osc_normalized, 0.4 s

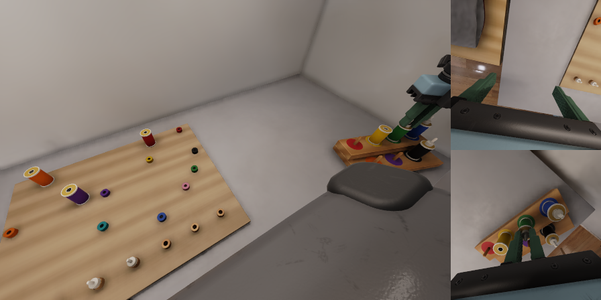R 263 -668 109, 0 0 -100, -67 -74 0, 14. L 351 507 181, 0 0 -100, 0 -100 0, 110. Base. Head -30 50. Camera 207 -38 420, 56 -32 -77, -50 -87 0

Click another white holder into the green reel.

[0.000, 0.000, 0.000, -0.003, -0.004, -0.001, 0.45, 0.000, 0.000, 0.000, 0.000, 0.000, 0.000, -1.00, 0.000, 0.000, 0.000, 0.000, 0.000]
